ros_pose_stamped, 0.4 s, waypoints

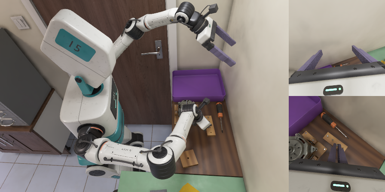R 603 -69 66, 45 18 -87, 38 -93 0, 8. L 688 23 467, 71 -29 -65, -38 -92 0, 128. Base. Camera 347 -581 970, -6 66 -75, 99 -8 -15
right_pose: {position: {x: 0.6027, y: -0.0689, z: 0.0664}, orientation: {x: -0.949, y: -0.186, z: -0.248, w: 0.048}}
right_gripper: {position: 0.0077}
left_pose: {position: {x: 0.6879, y: 0.0231, z: 0.4670}, orientation: {x: 0.890, y: -0.176, z: 0.413, w: 0.082}}
left_gripper: {position: 0.1280}
base: {forward: 0.0000, left: 0.0000, turn_left: 0.000}

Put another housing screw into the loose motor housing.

right_pose: {position: {x: 0.5268, y: -0.0415, z: 0.0948}, orientation: {x: -0.939, y: -0.233, z: -0.244, w: 0.061}}
right_gripper: {position: 0.0000}
left_pose: {position: {x: 0.6878, y: 0.0231, z: 0.4671}, orientation: {x: 0.890, y: -0.176, z: 0.413, w: 0.082}}
base: {forward: -0.0002, left: 0.0000, turn_left: 0.000}
